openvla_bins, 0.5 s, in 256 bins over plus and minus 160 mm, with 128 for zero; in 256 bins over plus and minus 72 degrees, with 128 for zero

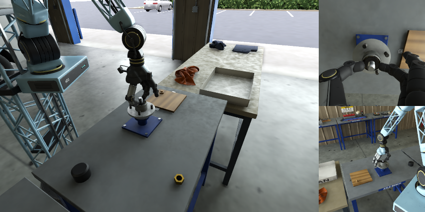R -87 -24 771, 2 83 55, 49 -49 72, 34, tips 0 -30 159, 30 95 176, 0 27 161, -30 95 176. Camera 545, -2 -83 -55

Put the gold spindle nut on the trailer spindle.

137 121 100 128 127 127 73 128 126 128 128 149 115 128 132 127 128 147 116
